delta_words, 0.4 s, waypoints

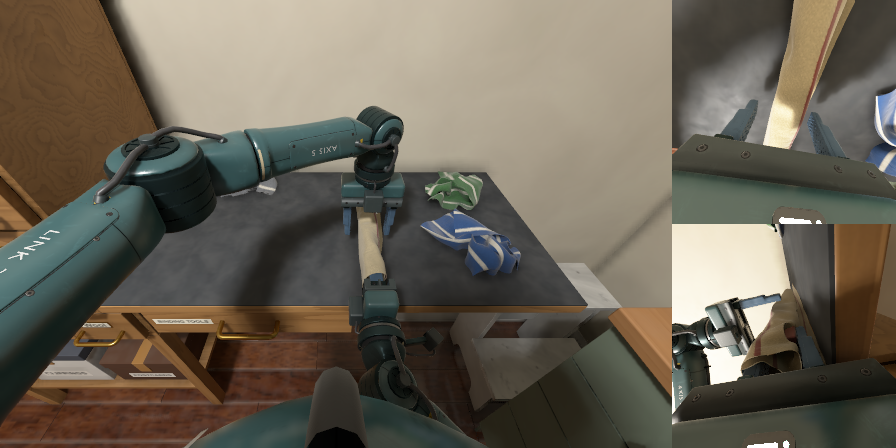R 66 395 324, 0 1 100, 0 100 -1, 35. L 64 387 416, -1 100 0, 100 1 -1, 70. Base. Head 0 42. Camera 1291, 0 67 74, 100 0 0

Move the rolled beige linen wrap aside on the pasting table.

R right 0 tipaway 0 close 9 L right 1 down 19 tipaway 0 B500500500
